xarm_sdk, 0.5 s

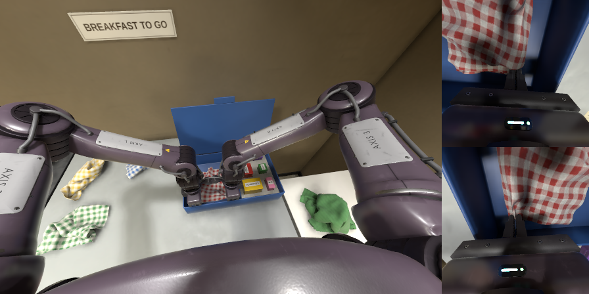R 363 -83 23, 0 0 -100, 100 1 0, 4. L 362 60 24, 0 -1 -100, -100 -1 0, 2. Base. Head -8 52. Camera 130 -11 671, 61 -9 -79, -14 -99 0
right.set_servo_cartesian([363.5, -82.6, 23.2, 179.9, -0.2, 90.8])
right.set_gripper_position(28)
left.set_servo_cartesian([362.1, 59.9, 23.8, 179.8, -0.5, -89.4])
left.set_gripper_position(16)
base.move(0.0, 0.0, 0.0)
head.move(-8.0, 51.9)

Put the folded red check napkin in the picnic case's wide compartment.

right.set_servo_cartesian([363.6, -82.6, 22.7, 180.0, 0.3, 90.8])
right.set_gripper_position(229)
left.set_servo_cartesian([362.7, 62.4, 22.4, 179.8, 0.1, -89.4])
left.set_gripper_position(233)
base.move(0.1, 0.0, 0.0)
